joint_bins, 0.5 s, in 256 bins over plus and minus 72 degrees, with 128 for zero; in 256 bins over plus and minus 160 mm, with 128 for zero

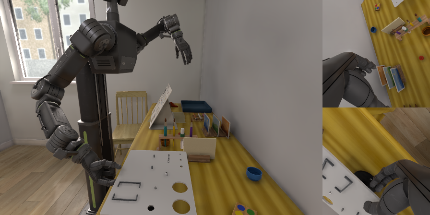R joints -45 11 39 101 90 -40 100, 261 -459 89, 99 12 1, 1 -7 -100, 25, tips 13 20 104, 20 58 105, 5 58 105, -8 34 53, -18 33 48. L joints 131 37 -112 128 -84 69 -155, 403 102 440, 6 47 -88, -56 74 36, 81, tips 13 10 103, 18 -89 104, 3 -90 105, -11 -90 102, -24 -88 86. Torso joints 848. Base. Camera 472 -848 406, -19 95 -25, 98 19 0

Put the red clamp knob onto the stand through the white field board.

117 127 136 148 133 123 122 125 128 122 128 128 134 128 128 134 128 128 128 129 128 128 129 128 128 128 128 128 128 128 255 128 128 128 128 128 128 128 128 128 128 128 128 128 128 128 128 128 128 128
